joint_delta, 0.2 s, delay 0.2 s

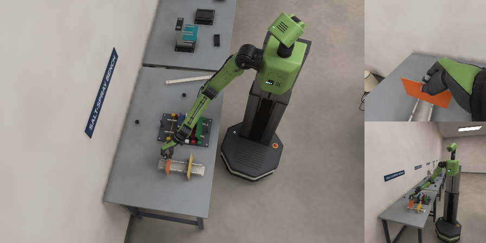R joints 11 29 72 -43 90, 575 -453 138, 54 18 -82, 29 -96 -2, 0, tips 15 41 124, 21 53 126, 4 53 125, -13 52 122. Torso joints 938. Base. Camera 1072 -8 1881, -39 -23 -89, -38 92 -8

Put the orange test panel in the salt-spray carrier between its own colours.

R499503509495496500t501512496i500492497m500498499r500499500 B500500500
